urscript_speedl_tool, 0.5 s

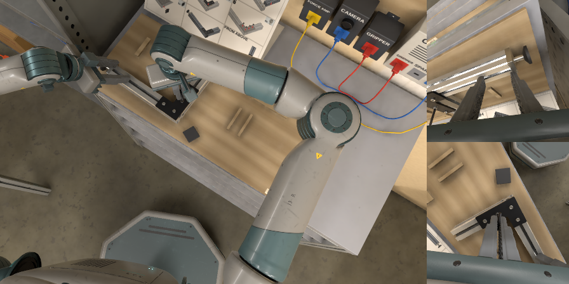R -77 888 351, -1 100 2, -96 0 -29, 4. L -264 953 445, 45 83 34, -60 0 80, 50. Base. Camera 1867, 1 97 24, 100 -1 0

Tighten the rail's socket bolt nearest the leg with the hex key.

speedl(in_tool([-0.001, 0.005, 0.000, 0.01, 0.00, 0.63]), a=5) # right
rq_move(255) # right
speedl(in_tool([0.000, 0.000, 0.000, 0.00, 0.00, 0.00]), a=5) # left
rq_move(154) # left
set_base([0.000, 0.000, 0.000])
